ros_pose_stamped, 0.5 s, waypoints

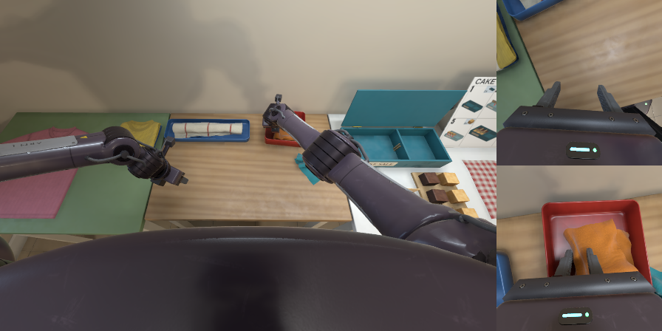R 712 -139 33, 44 -22 -87, -16 -97 17, 28. L 411 266 121, 26 0 -97, -42 -90 -11, 72. Base. Head 0 62. Camera 121 2 756, 47 0 -88, 0 -100 0
right_pose: {position: {x: 0.7118, y: -0.1390, z: 0.0326}, orientation: {x: 0.965, y: -0.058, z: 0.236, w: 0.100}}
right_gripper: {position: 0.0276}
left_pose: {position: {x: 0.4115, y: 0.2655, z: 0.1214}, orientation: {x: -0.967, y: 0.219, z: -0.129, w: 0.028}}
left_gripper: {position: 0.0721}
base: {forward: 0.0000, left: 0.0000, turn_left: 0.000}
head: {pan: 0.000, tilt: 1.082}

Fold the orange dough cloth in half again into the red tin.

right_pose: {position: {x: 0.6757, y: -0.1256, z: 0.0950}, orientation: {x: 0.965, y: -0.058, z: 0.233, w: 0.101}}
left_pose: {position: {x: 0.4115, y: 0.2656, z: 0.1215}, orientation: {x: -0.967, y: 0.219, z: -0.129, w: 0.027}}
base: {forward: 0.0001, left: -0.0001, turn_left: 0.000}
head: {pan: -0.001, tilt: 1.081}
